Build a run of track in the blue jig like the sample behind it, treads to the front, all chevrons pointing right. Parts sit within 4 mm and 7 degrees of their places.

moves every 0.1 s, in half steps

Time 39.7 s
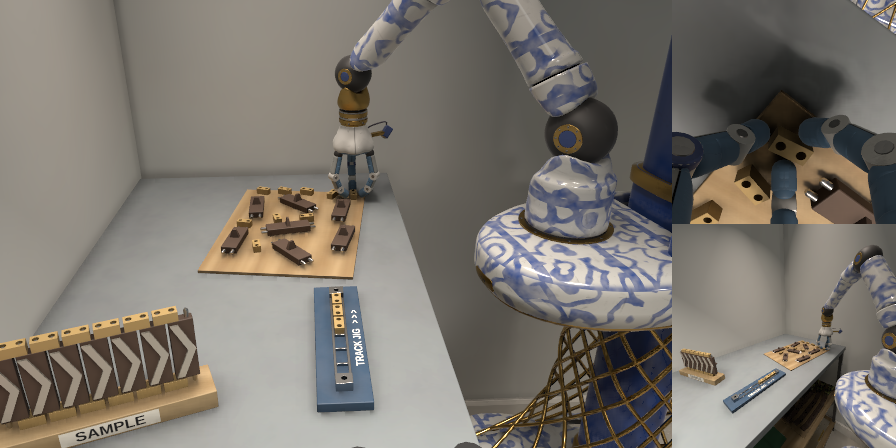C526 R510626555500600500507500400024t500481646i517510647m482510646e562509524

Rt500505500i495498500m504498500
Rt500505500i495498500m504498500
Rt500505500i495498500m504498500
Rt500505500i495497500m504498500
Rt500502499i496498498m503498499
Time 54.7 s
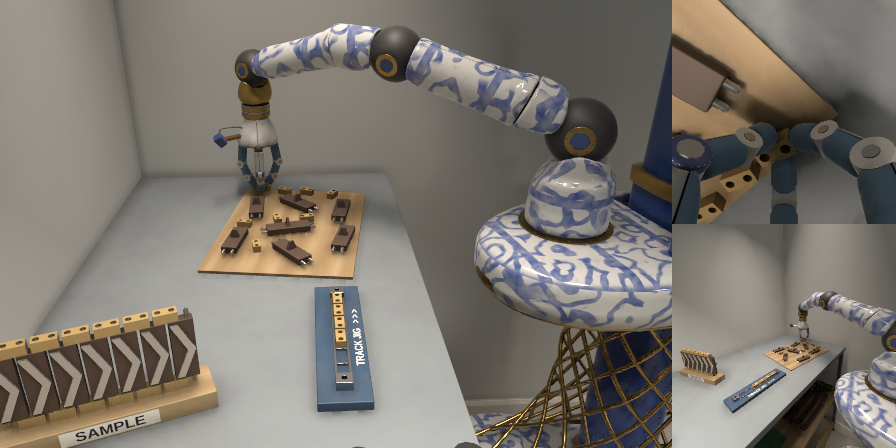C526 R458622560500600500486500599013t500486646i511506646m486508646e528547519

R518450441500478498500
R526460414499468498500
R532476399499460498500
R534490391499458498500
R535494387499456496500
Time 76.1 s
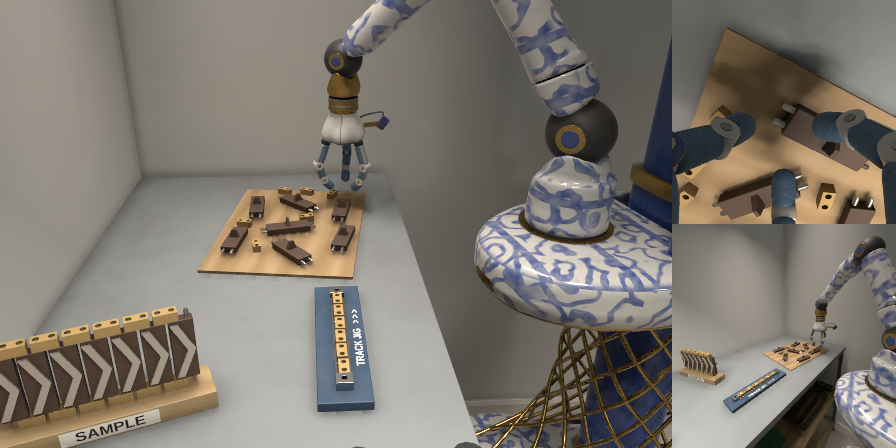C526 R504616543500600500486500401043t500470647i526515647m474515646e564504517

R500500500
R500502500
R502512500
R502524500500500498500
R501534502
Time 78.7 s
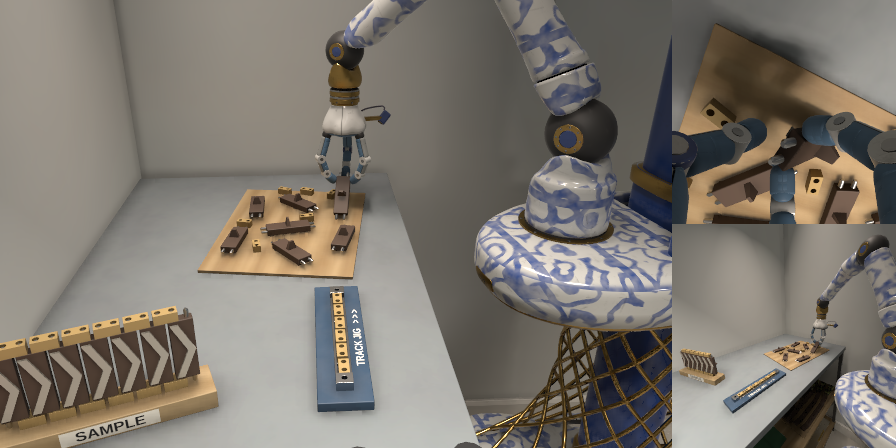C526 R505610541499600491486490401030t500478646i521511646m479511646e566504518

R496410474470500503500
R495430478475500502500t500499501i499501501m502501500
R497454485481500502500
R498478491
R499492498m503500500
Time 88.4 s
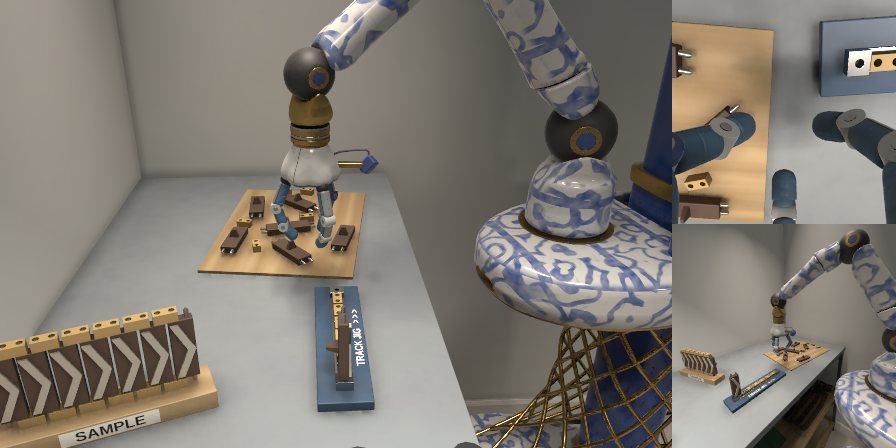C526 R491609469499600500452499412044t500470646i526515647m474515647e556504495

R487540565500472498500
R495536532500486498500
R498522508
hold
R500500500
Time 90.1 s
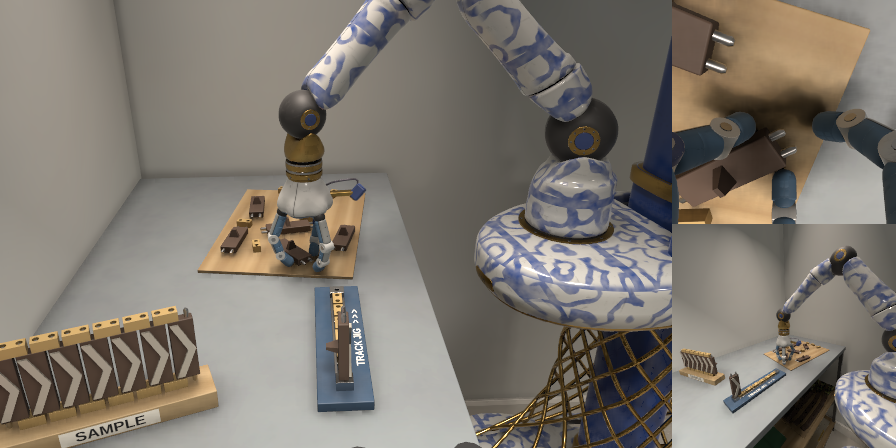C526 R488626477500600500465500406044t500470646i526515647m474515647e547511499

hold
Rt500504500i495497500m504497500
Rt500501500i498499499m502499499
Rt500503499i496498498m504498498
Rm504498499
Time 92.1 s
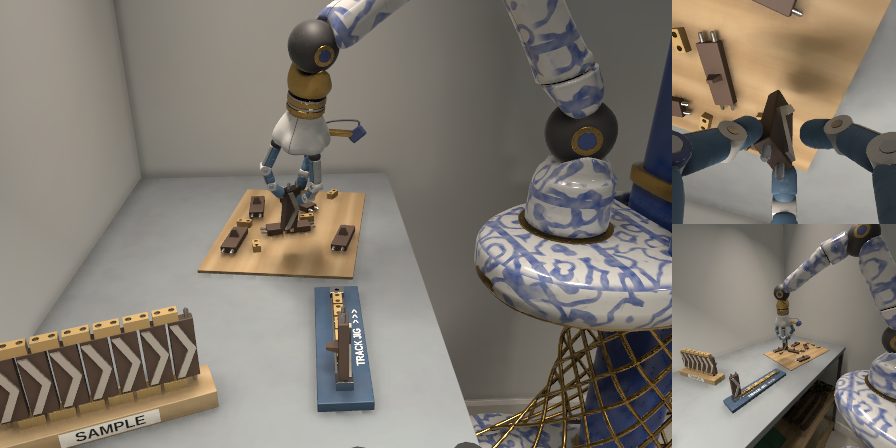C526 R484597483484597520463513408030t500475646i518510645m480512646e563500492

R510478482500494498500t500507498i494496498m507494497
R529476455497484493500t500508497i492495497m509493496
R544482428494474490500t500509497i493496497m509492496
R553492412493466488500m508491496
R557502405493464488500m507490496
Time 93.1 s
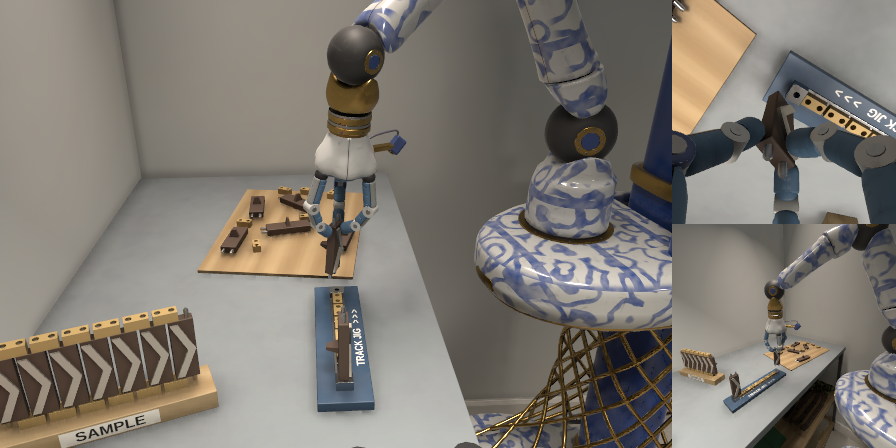C526 R503598450490599507505507400021t500477646i509505642m482513646e568498487

Rm507489496e492504506
hold
R500498500498500500500
hold
hold
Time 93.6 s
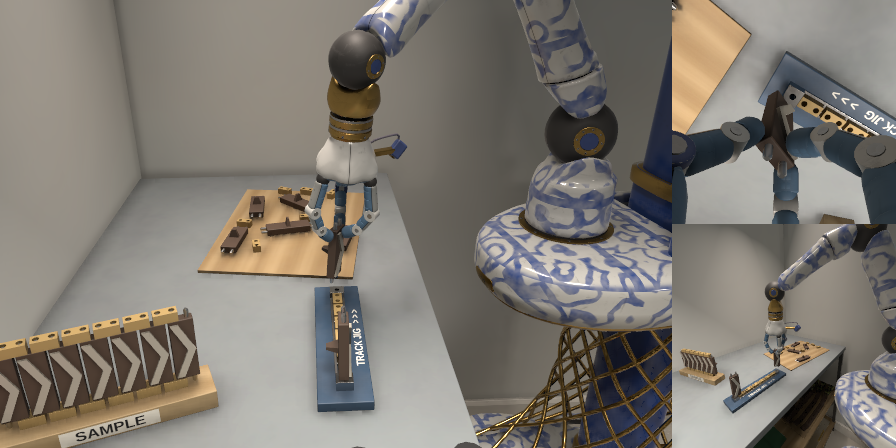C526 R503599450491599506505506400021t500477646i509505642m482512646e567498488

R502500500497504493500
R504502501495508486500
R501506502494508488500m506488495
R502510500
R500506500499502498500
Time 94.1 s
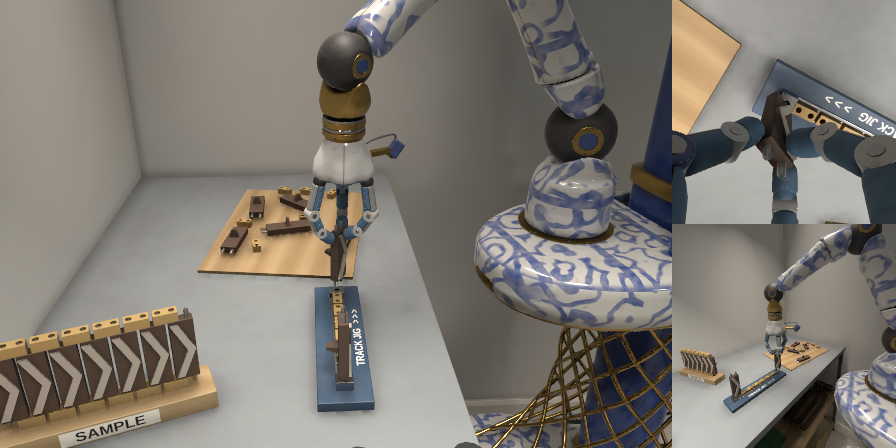C526 R504600450498600503501503400022t500477646i509505642m481512646e564499489

hold
hold
hold
R502500499
hold
R502504499
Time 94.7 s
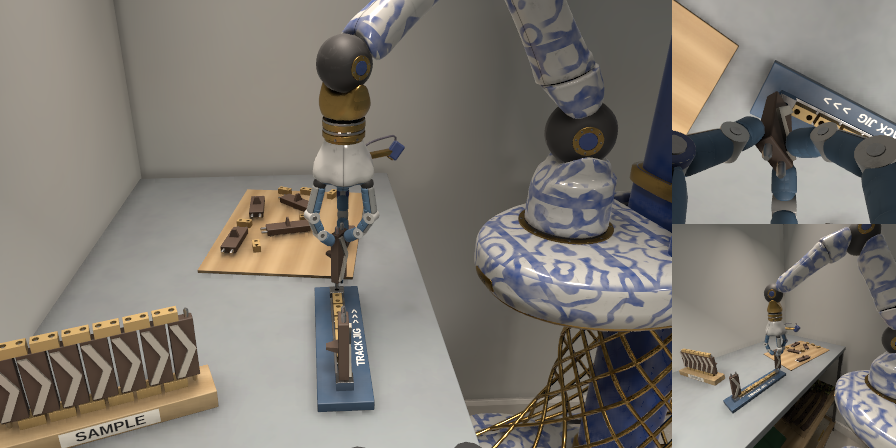C526 R504601450499600503500503400022t500477646i509505642m481511646e564500489

R502508500
R500514500
R500516498
R500510498
hold
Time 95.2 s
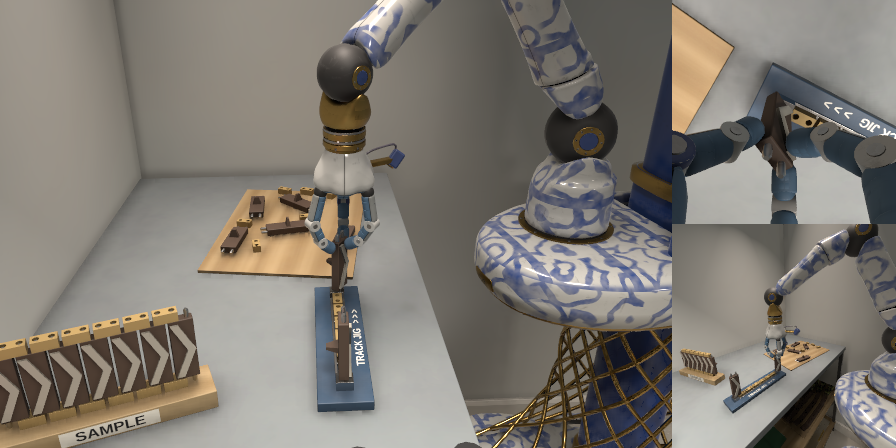C526 R504604450499600503500503400022t500477646i509505642m481511646e562500489

R500500500
R500500500
Rt500506498m506493497
Rt500502499m502497499
Rt500499500i501500500m499500500
Rt500499500i501501500m499500500
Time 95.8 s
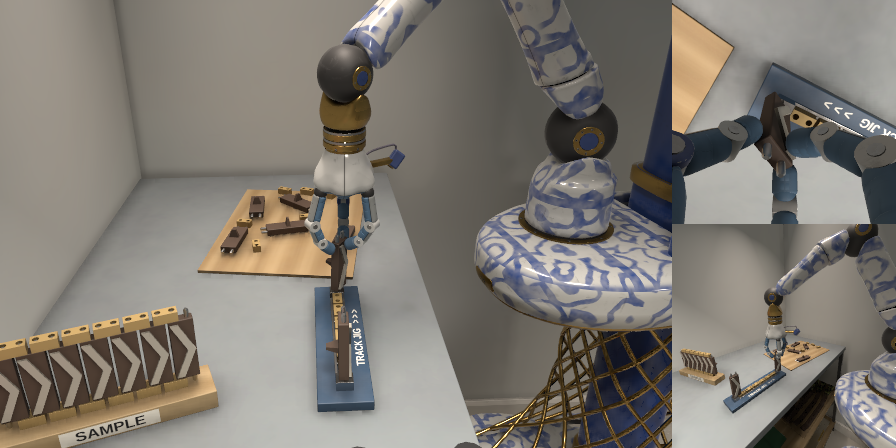C526 R504604450499600503500503400024t500475647i509505642m480512646e562500489

Rt500499500i502501500m498501500
Rt500498500i503502501m498501500
Rt500496500i507504502m496502500
Ri510506503
Ri510506503
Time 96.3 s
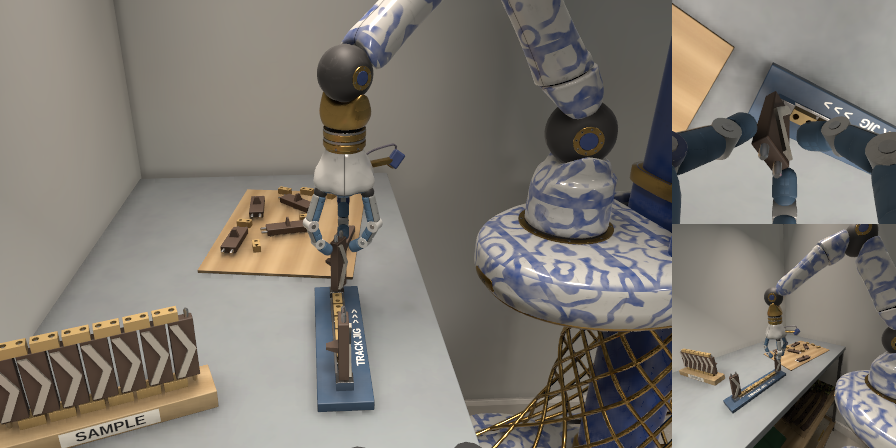C526 R504604450498600503500503400036t500471647i518510644m476515647e562500489

Ri508505503m499500500
R500500500500502500500i505503502
R497500503498512500500t500501500i503502501
R495498505496526499500t500503500i499499501m502498500
R494502507496548499500t500502499i498499499m502499499
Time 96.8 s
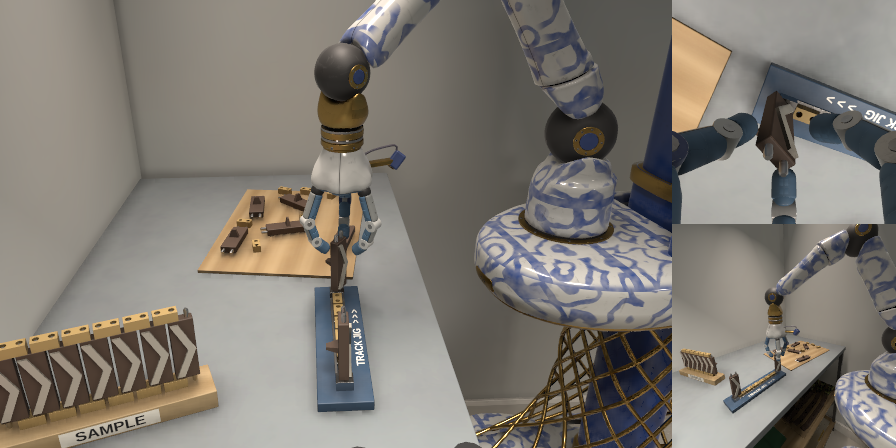C526 R503604450499600501486501401039t500472647i523514647m476514647e562500489

R498508510496562499500t500505498i493496498m507496498
R500510508496556499500t500501500i499500500m501500500
R503508507498538500500t500503499i497498499m503498499
R501504502500520500500t500500501i501500501m500500501
Rt500505501i495497501m505497501
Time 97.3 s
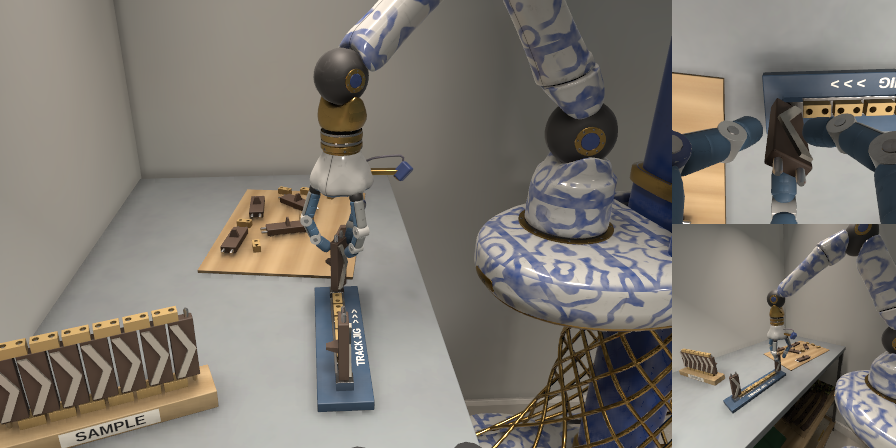C526 R503606452500600500451499413031t500475646i520511646m480512646e563500488

Rt500510501i492496501m508495501
Rt500501500i498499500m502499500
Rt500505498i493496497m507496497
Rt500504500i499500500m501500500
Rt500504499i496498499m504498499
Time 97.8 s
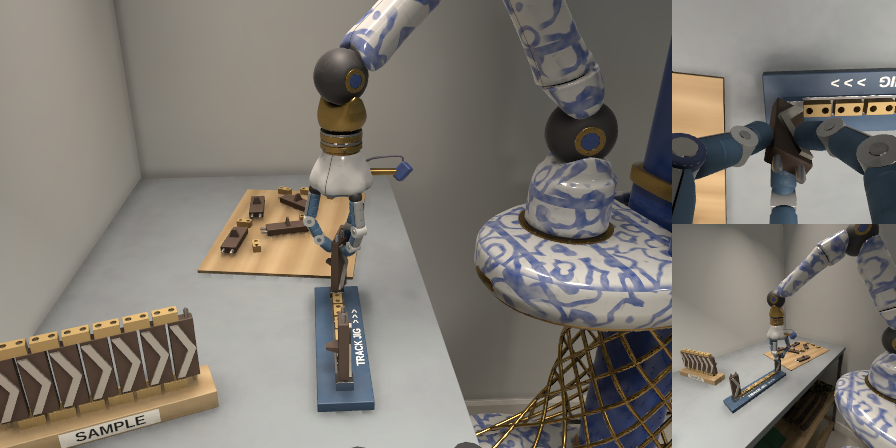C526 R503606452499600500452499412018t500484646i515509646m485509646e563500487

Rt500504498i492496496m508496496
Rt500506497i488493494m512493494
Rt500506497i489494494m511494494
Ri490495495
Rm510496495
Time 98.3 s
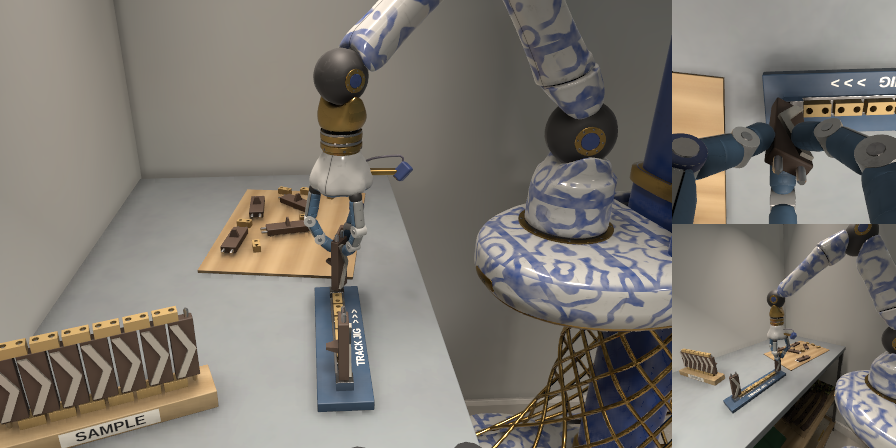C526 R503606452500600500452499412015t500484645i513507646m486507646e563500487

Ri490496495
hold
R500498500
R500490500
R500480498
R502472492500496500500
R501470480500492500500
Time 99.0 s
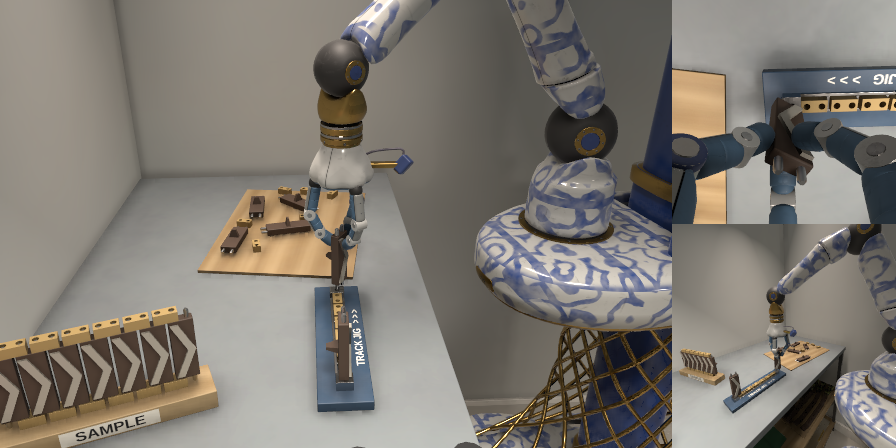C526 R503602451499600499453499412015t500484645i513507646m486507646e564499487

R500478455500482500500
R500490430500472500500
R503498417500466500500
R504500413500464500500
R504500413500464500500
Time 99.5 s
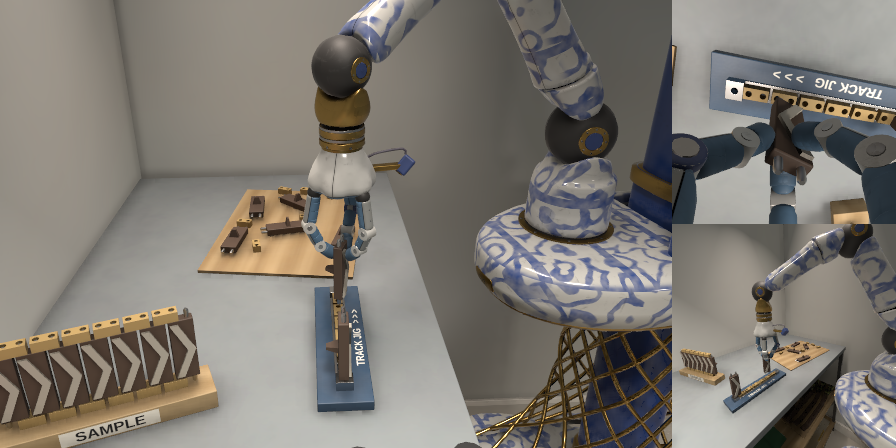C526 R504599433500600500476500403015t500484645i513507646m486507646e559502482

R502502412500466500500i489497495m511497495
R502502414500466500500
R503500418500468500500
R502502437500474502500
R502504457498482501500
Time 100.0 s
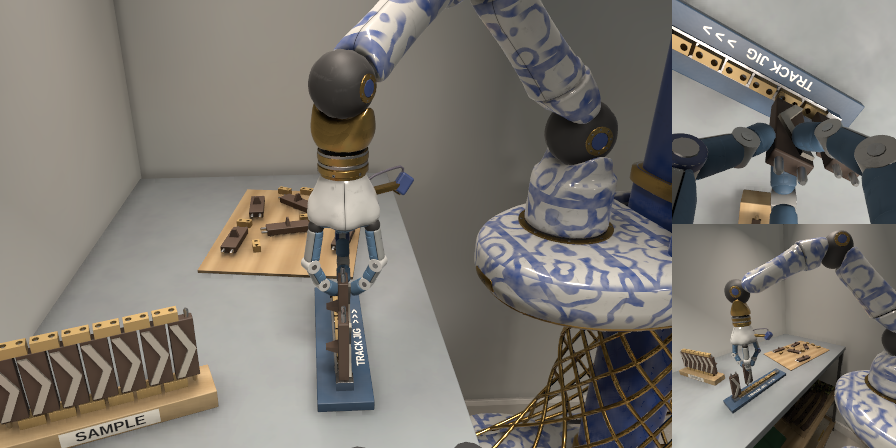C526 R504600412500600501506501400015t500485645i513507646m486508646e551510472

R501502480
R499500494500498500500
hold
hold
R499506498
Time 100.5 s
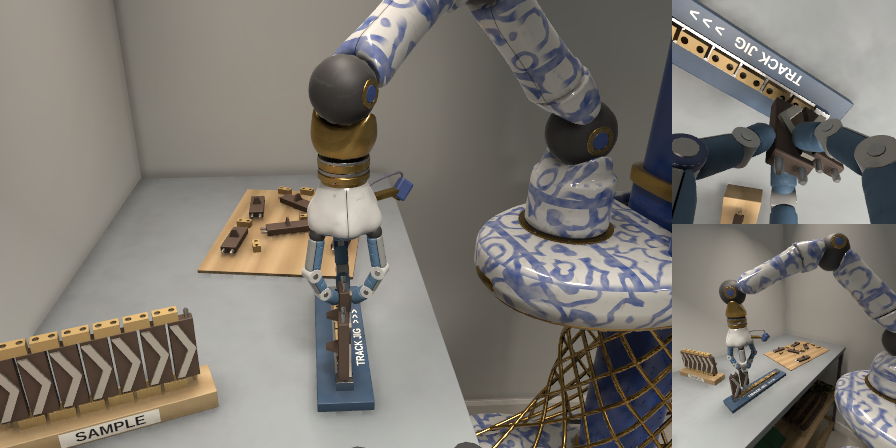C526 R504600409500600501509501400015t500485645i513507646m486508646e550511470

R499512494
R499512494
R500508498
R500508500
R500510500
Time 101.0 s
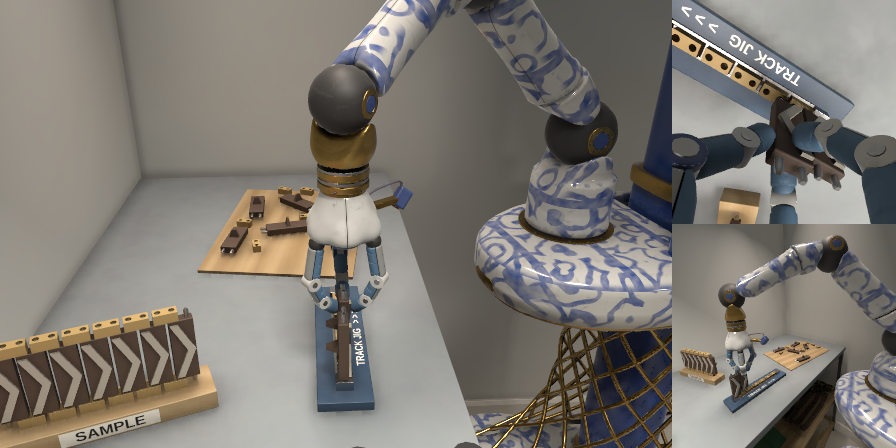C526 R504603408500600501509501400015t500485645i513507646m486508646e549512469

R500514500
R500516500
R500510500
hold
hold
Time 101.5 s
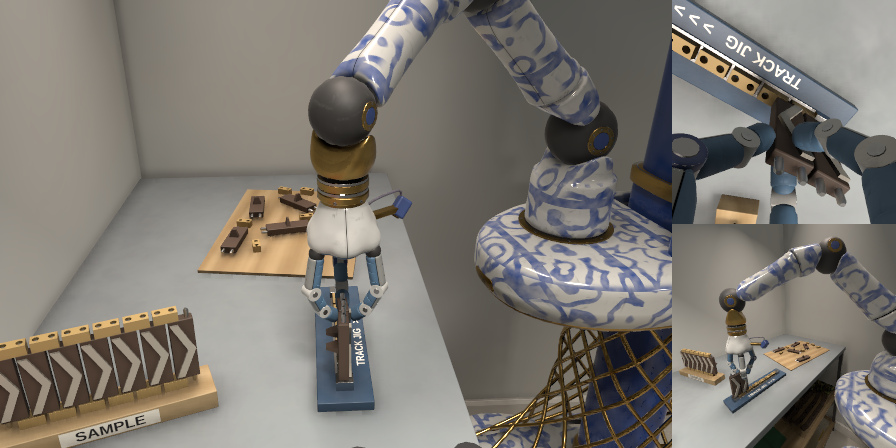C526 R504606408500600500509500400016t500484645i514508646m485508646e549513469

R500500500t500502499i494498497m506498497
Rt500500499i499500500m501500500
Rt500499500i501500500m499500500
Rt500498500i501501500m499501500
Rt500498500i502501500m498501500
Rt500497500i502502500m498502500
Rt500498500
Ri503502500m498502500
Rt500498501
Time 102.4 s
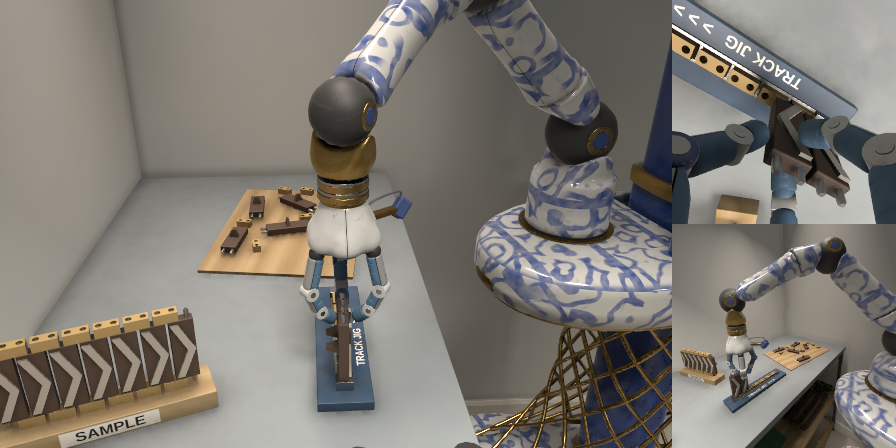C526 R504606408500600500509500400024t500480645i518510646m482510646e549513469

Rt500498501
Rt500498501m499501500
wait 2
R500484502t500494500i506503500m495503500
R500468508500504500500t500492500i507504500m493504500
R499460529500514500500
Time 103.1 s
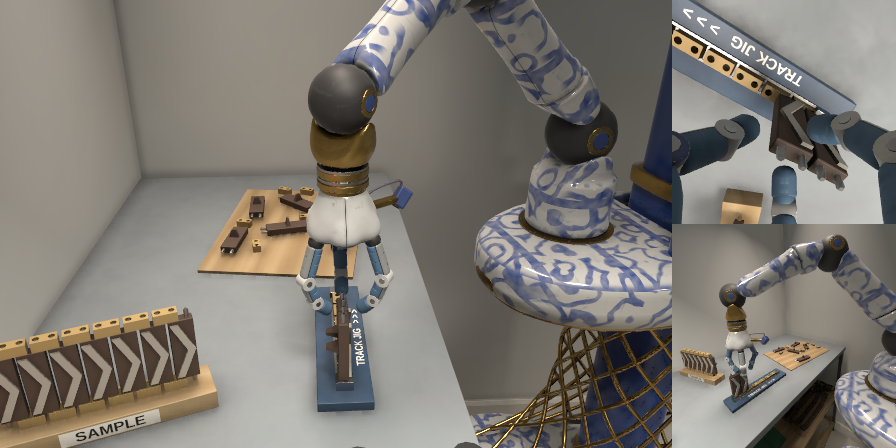C526 R504602409500600500507500400039t500472646i524514646m476514646e550512469

R498466553500524500500
R495484581500538500500
R497506602500550500500e529468552
R496518614500556500500
R495520616500556500500
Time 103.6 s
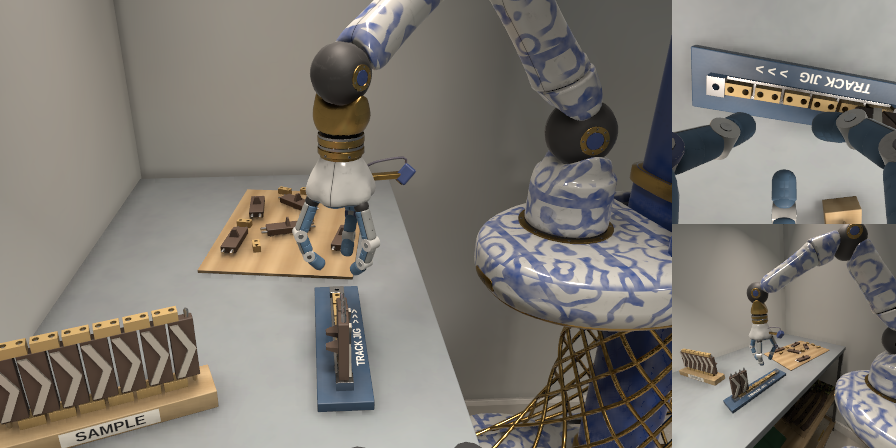C526 R503601434499600500466499406044t500470646i526515646m474515646e558503481

R495520616500556498500
R495520616500556498500
R493520616500556500500
R494520614502556500500
R496520614502556499500
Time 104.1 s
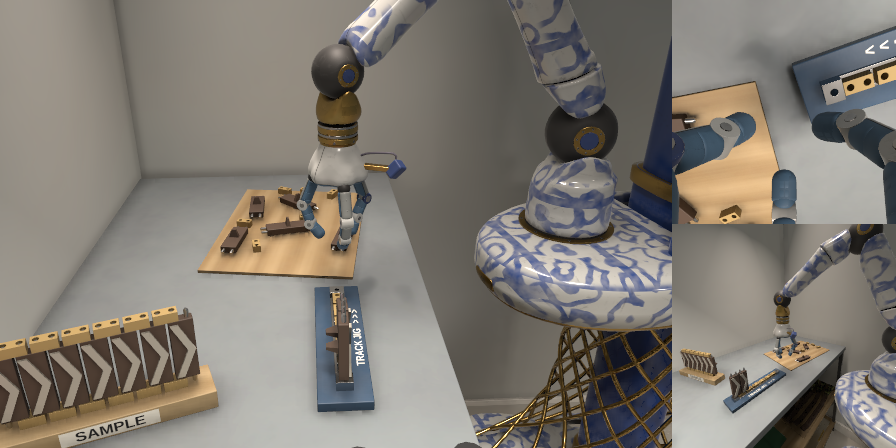C526 R502607465499600500424499435044t500470646i526515646m474515646e564499489

R496522614500554498500
R495526608500552500500
R497530594502546500500
R498534561502530500500
R498532528502514500500
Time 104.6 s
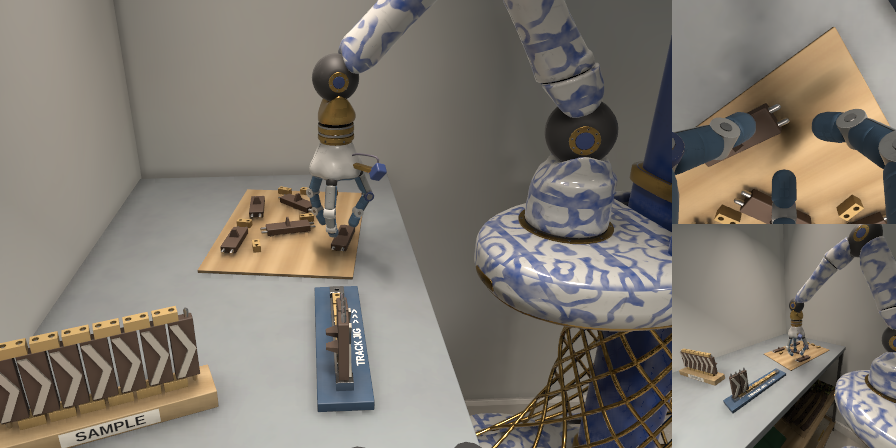C526 R501615488500600500405500469044t500470646i526515646m474515646e564500496

R500520508
hold
R500500500500500500500
hold
R500502500
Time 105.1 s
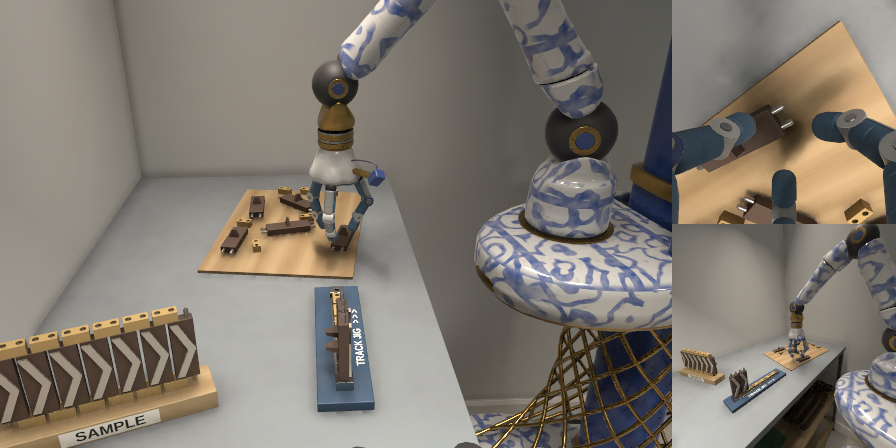C526 R501616488500600500405500470044t500470646i526515646m474515646e562501496

R502512499
R502526499
R500534500
R500536500
R500528498
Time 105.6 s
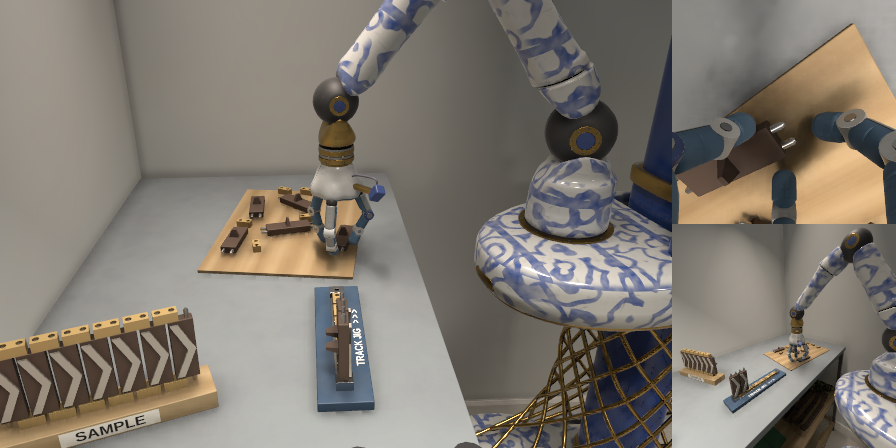C526 R501624488500600500405500470044t500470646i526515646m474515646e558503496

R500518498
R502508500
hold
hold
Rt500502500i498499500m501499500
Rt500504500i496498500m503498500
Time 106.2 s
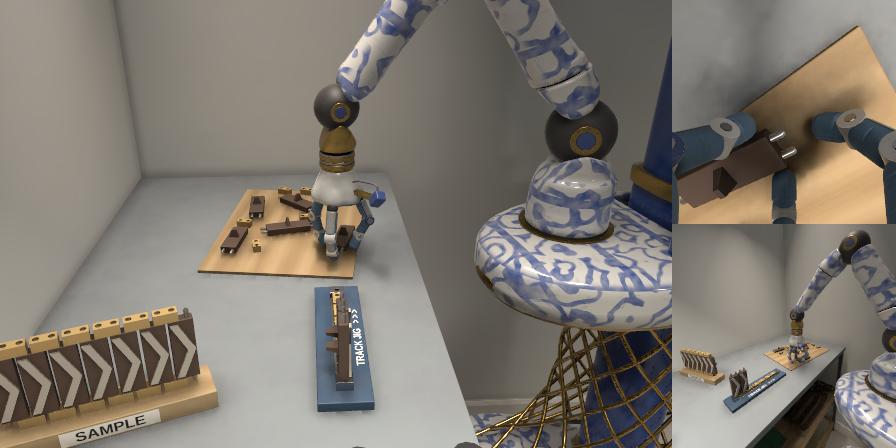C526 R501626488500600500405500470043t500471646i525514646m474515646e557504496

Rt500504500
Rt500504500i496498500m503498500
Rt500503500m503498500
Rt500501500i499499500m501499500
Rt500502499i498499499m503498499
Rt500503499i497498499m503498499
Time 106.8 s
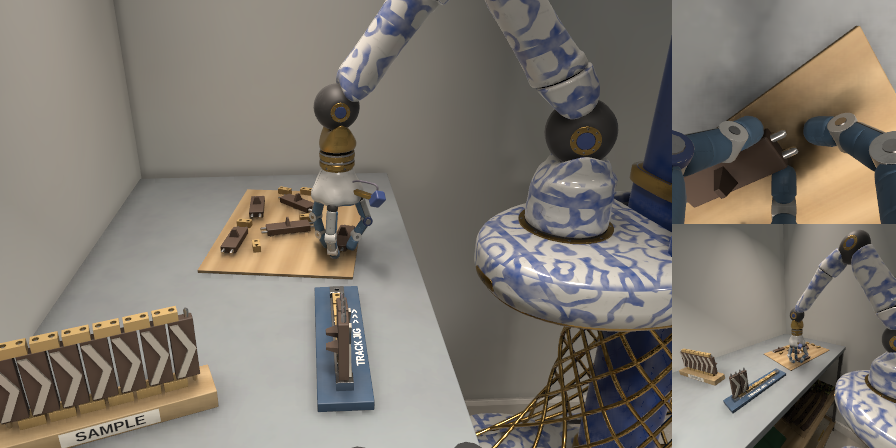C526 R501626488500600500405500470032t500476646i520511646m478513646e557504496

hold
hold
R500482502502500499500
R500462502505500497500
R503436507509500496500
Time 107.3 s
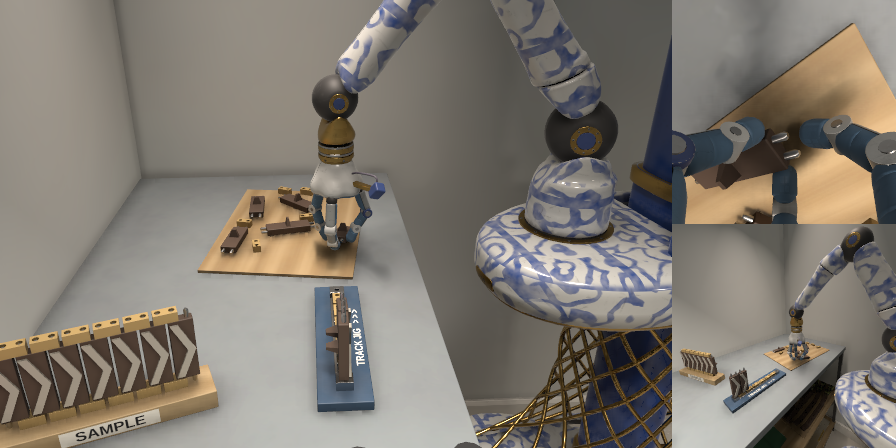C526 R502620489501600503405502470030t500477646i518510645m479513646e559502495

R503416513515500495500
R504406519524500495500
R505410524528500494500
R505430522524500493500
R502454517518500494500
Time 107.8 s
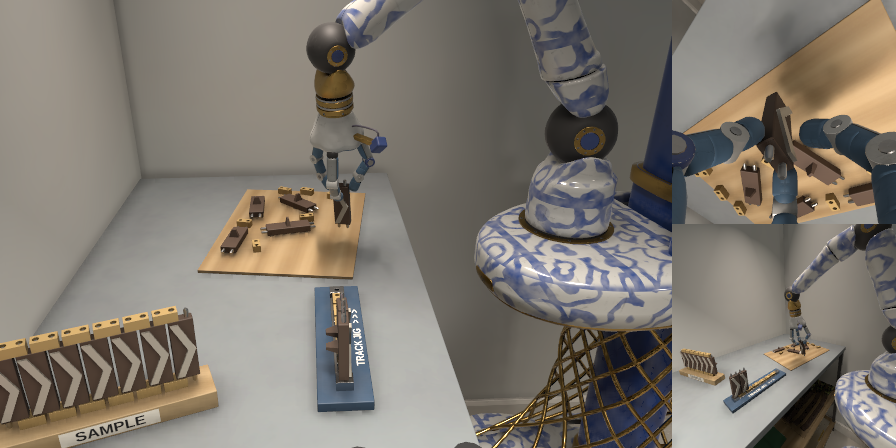C526 R503599494505597522405511471030t500477646i518510645m479513646e569497491

R500476510511500496500
hold
hold
hold
Rm502496499
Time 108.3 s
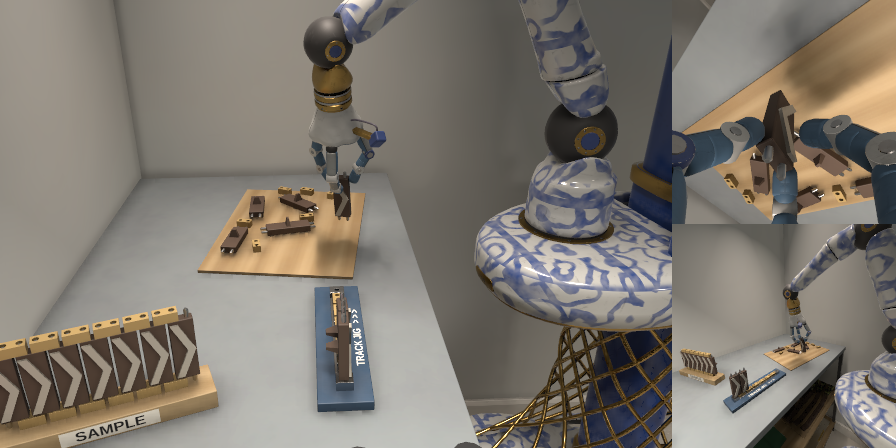C526 R503597495506597525405514472030t500477646i518510645m479513646e569497490

R500498498500498500500t500503499i498499499m504495498
R500488492498492500500t500507498i494497498m508493497
R501478480496482499500t500508497i493496497m510493496
R501478451493458496500t500508497i494496497m510492496
R503484425489436495500t500508497i496498498
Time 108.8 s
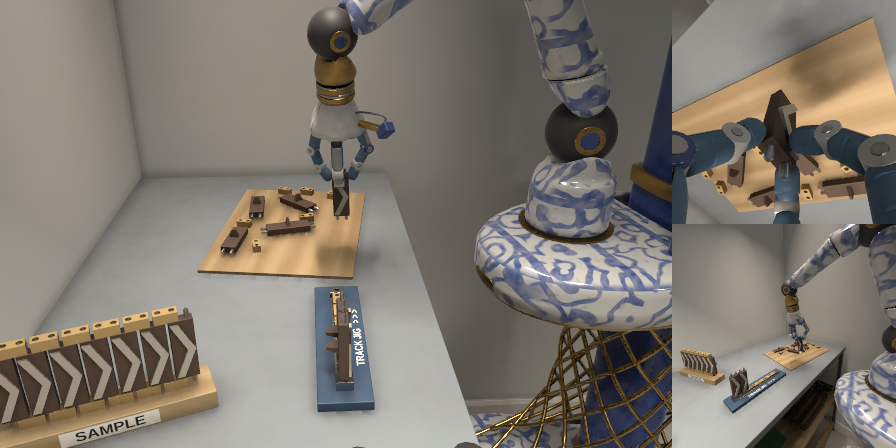C526 R503593488503597522414514450022t500478646i511506642m482514646e572496489

R503492410489424495500m507490496
R501498406489418495500
R502502404490416498500
R502508404492416500500
R503514408494418501500m506489496
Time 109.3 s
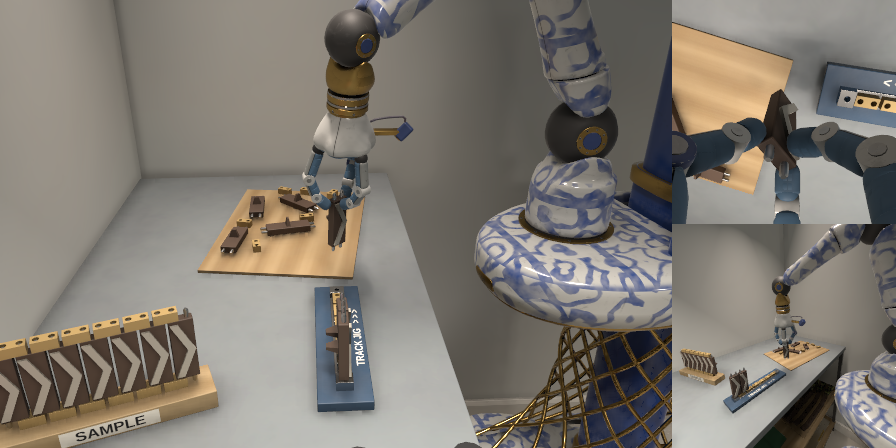C526 R503594462492599512473509404021t500478646i510506642m482513646e573495487

R503520417495426503500
R502526441497448503500e484508500
R503526468498472501500
R500516490
R500506498m506488496
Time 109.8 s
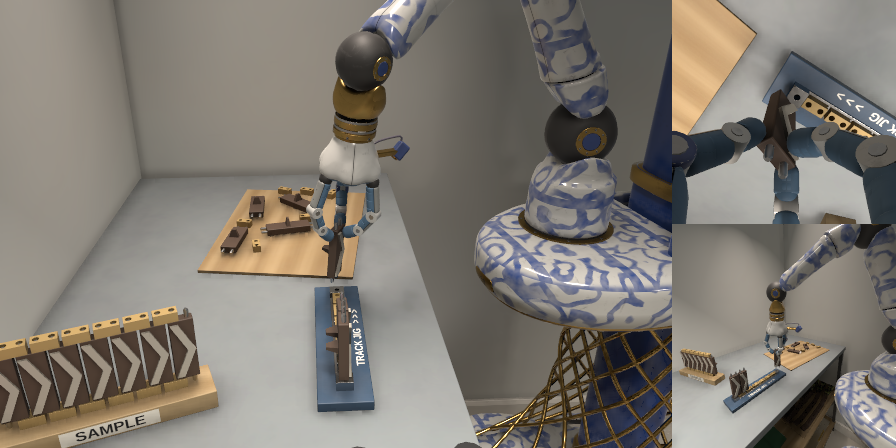C526 R503599451487599507506508400022t500478646i510506642m481513646e570497486

R500500500500500500500
hold
hold
R500500500495504495500
R502500499492506490500
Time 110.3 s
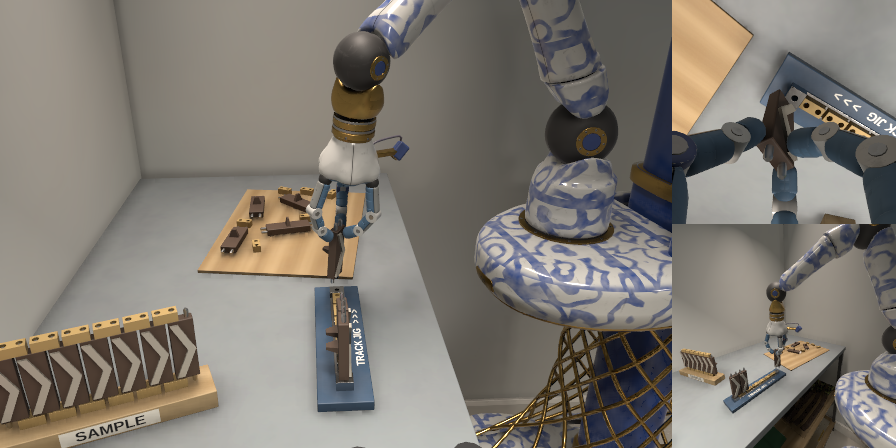C526 R503600451490599505504505400022t500477646i510506642m480512646e569497486

R500504498494506490500
R502508499497504493500
R502506500499502496500
R500502500
hold
hold
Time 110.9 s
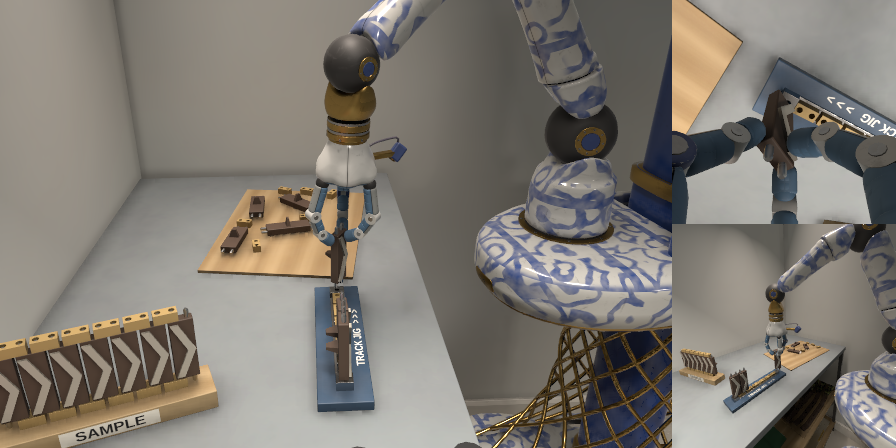C526 R504601450495600503502503400022t500477646i510506642m480512646e566498487

hold
R502500499
R502504499
R502508499
R500514500
R500516498
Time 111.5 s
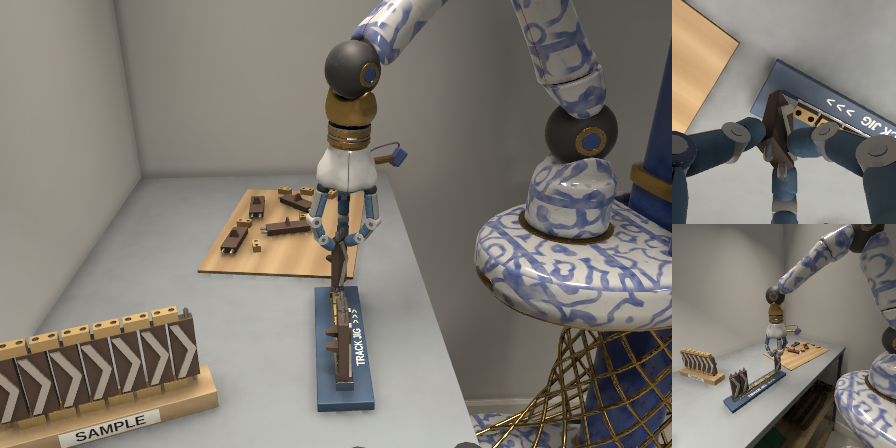C526 R504603450495600503502503400022t500477646i510506642m480512646e566499486

R500510498
hold
hold
R500500500t500506498m506493497
Rt500502499m502497499
Rt500499500i501500500m499500500
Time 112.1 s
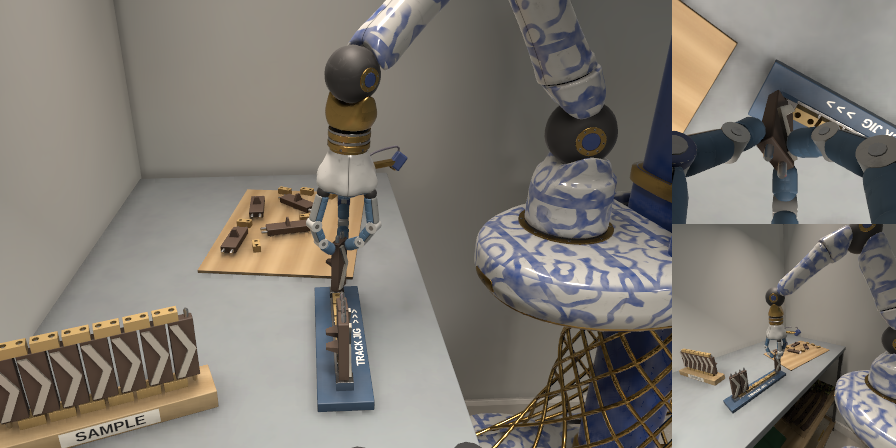C526 R504604450495600503502503400023t500477646i510506642m480513646e565499486

Rt500499500i501501500m499500500
Rt500499500i502501500m498501500
Rt500498500i503502501m498501500
Rt500496500i507504502m496502500
Rt500496500i510506503m497501500
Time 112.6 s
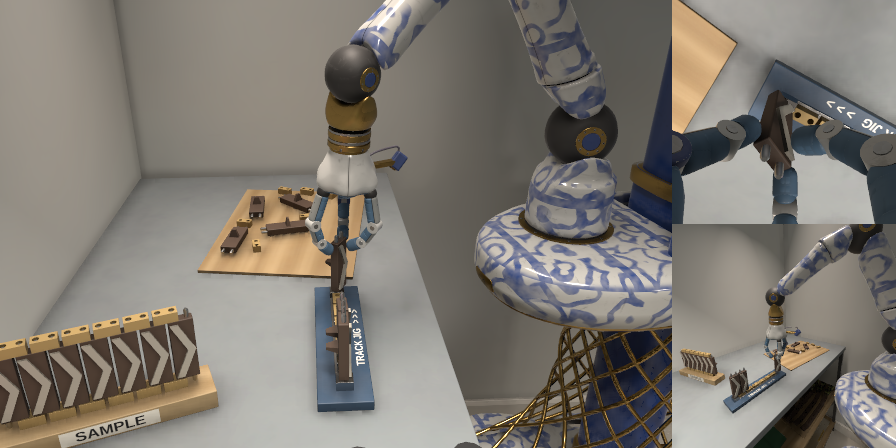C526 R504604450495600503502503400030t500473647i513508642m477514647e565499486

Rt500498500i510506503
Ri508504503
R500500502500502500500
R497498503499512498500i503501501
R493498504495528495500t500503500i499499501m503498500
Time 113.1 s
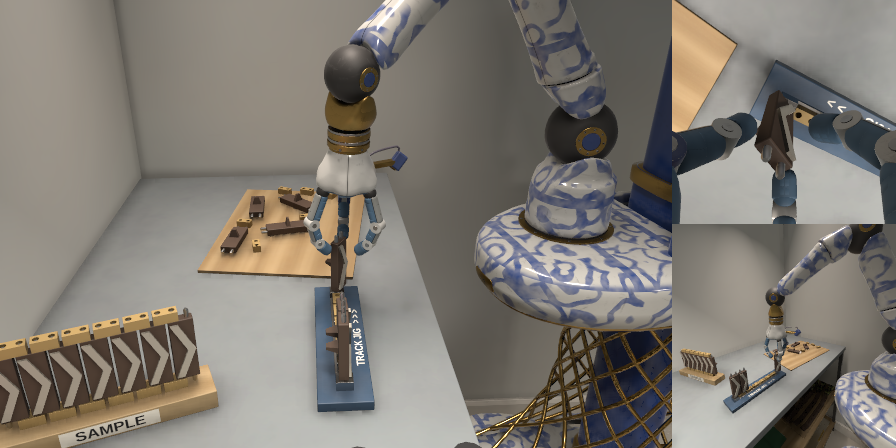C526 R504604450495600503498503400041t500471647i524514646m475515647e565499486

R492504508494548492500t500502499i498499499m502498499
R495508511493564494500t500505499i493497498m507496498
R500508508497556497500t500501500i499500500m500499500
R503508507499540498500t500502499i497498499m503498499
R501504502498520500500t500500501i501500501m500500501
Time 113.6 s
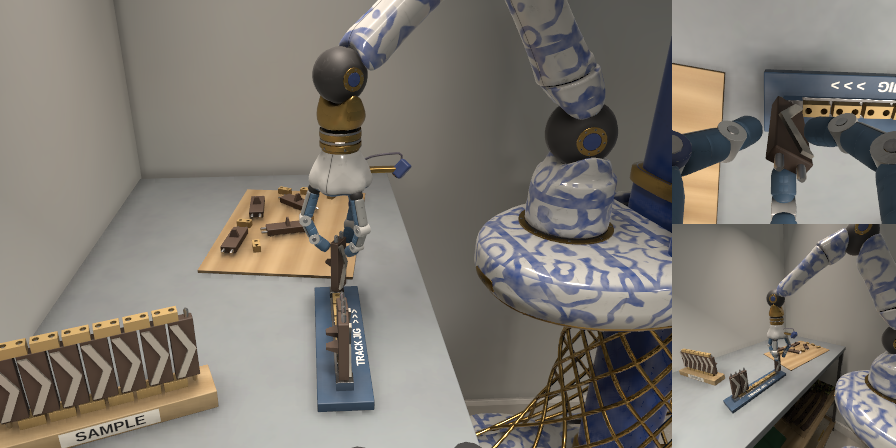C526 R503606452500600499455499411032t500475646i520512646m479512646e563500486

R500502500t500506501i496497501m505497501
R500500500500500500500t500510501i492496501m508496501
Rt500502499i497499499m503499499
Rt500506497i492496496m508495496
Rt500504500i497498500m503498500
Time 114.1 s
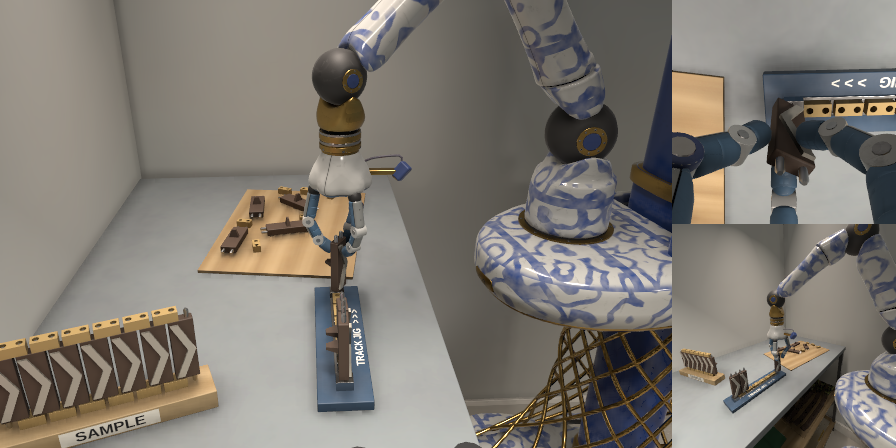C526 R503606452500600499453499412019t500482645i515509645m485508646e563500486

Rt500502500i498499500m503499499
Rt500504499i494497497m507497497
Rt500506496i489494494m511494494
Rm510495495
Ri490495495
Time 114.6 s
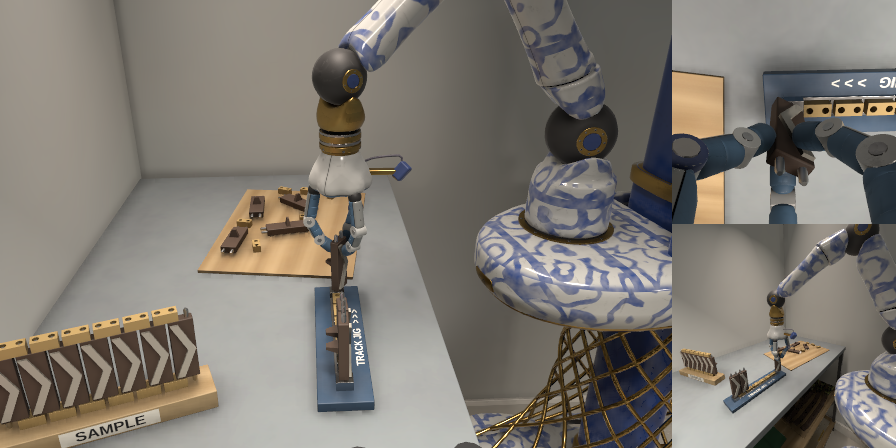C526 R503606452500600499453499412015t500485645i514507645m486507646e563500486

Rt500505498i491496495
hold
hold
R500488500
R500478498
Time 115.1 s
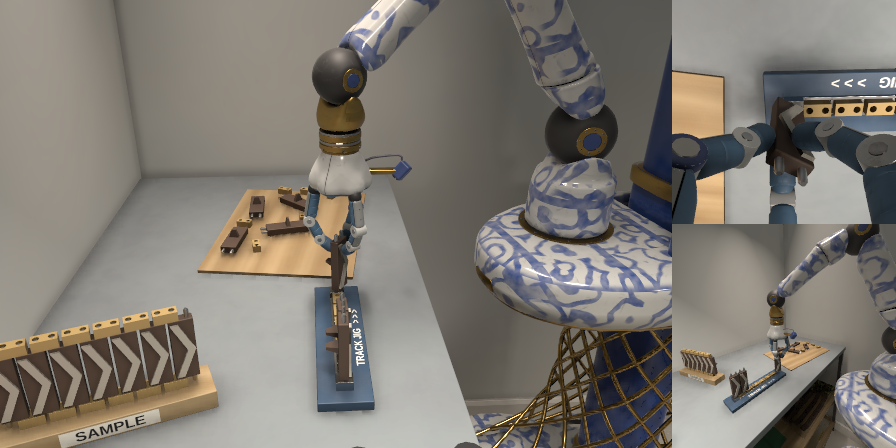C526 R503605452500600499453499412015t500485645i514507645m486507646e563500486

R500472490500496500500
R502470476500488500500
R501480451500476500500
R500492428500468500500
R501500416500462500500
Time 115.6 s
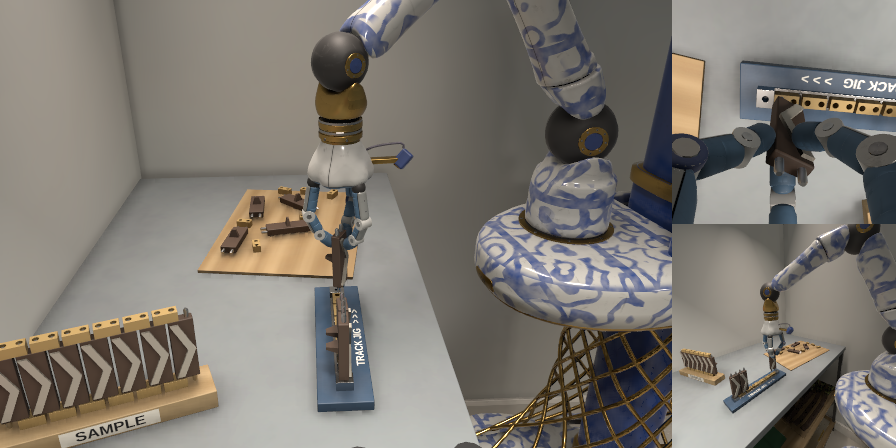C526 R503600442500600499467499406015t500485645i514507645m486507646e563500483

R502500412498460501500
R502500412498460501500i490497496m510496495
R501500416498462501500
R501502434498470501500
R500504457500480502500
